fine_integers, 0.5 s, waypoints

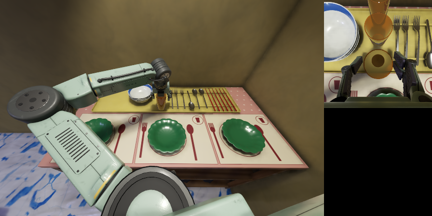R 720 -135 96, 39 -10 -92, -24 -97 0, 80. Base. Head -14 47. Camera 233 -19 533, 66 -16 -73, -24 -97 0
72010,-13520,9585,30013,-3703,6313,7992,0,0,0,-2446,8211

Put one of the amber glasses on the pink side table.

71990,-13495,9560,30003,-3695,6304,5589,6,1,0,-2459,8211
